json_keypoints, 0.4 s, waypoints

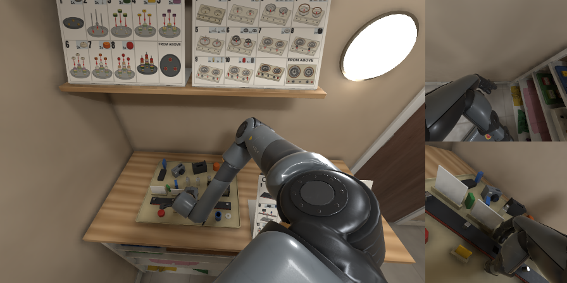R 486 -217 900, 0 0 -100, 72 -70 0, 49, tips 17 14 124, 27 80 125, 6 80 125, -13 40 67. L 246 303 725, 26 -76 -60, -49 -64 59, 96, tips 17 13 122, 29 -106 123, 6 -107 125, -18 -107 121. Base. Head -40 42. Camera 115 -53 1654, 57 -48 -67, -64 -77 0
{"right": {"points": [485.6, -217.0, 1020.2, 460.7, -193.0, 900.2, 510.4, -241.5, 900.3], "thumb": [16.8, 13.9, 123.7], "index": [26.5, 79.7, 125.0], "middle": [5.6, 79.9, 124.6], "ring": [-13.1, 40.2, 66.7]}, "left": {"points": [214.3, 394.3, 797.0, 216.9, 266.4, 759.6, 274.2, 340.3, 690.9], "thumb": [16.9, 12.7, 121.9], "index": [29.1, -106.0, 123.5], "middle": [5.6, -106.9, 124.6], "ring": [-18.0, -107.0, 121.0]}, "base": [0.0, 0.0, 0.000], "head": [-0.697, 0.732]}

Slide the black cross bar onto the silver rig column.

{"right": {"points": [484.8, -217.3, 1019.5, 463.5, -196.7, 899.5, 506.1, -238.2, 899.6], "thumb": [16.8, 20.9, 123.7], "index": [26.6, 75.1, 125.1], "middle": [5.6, 74.9, 124.7], "ring": [-13.2, 40.3, 66.5]}, "left": {"points": [214.0, 394.1, 797.3, 216.6, 266.2, 759.8, 273.9, 340.1, 691.2]}}
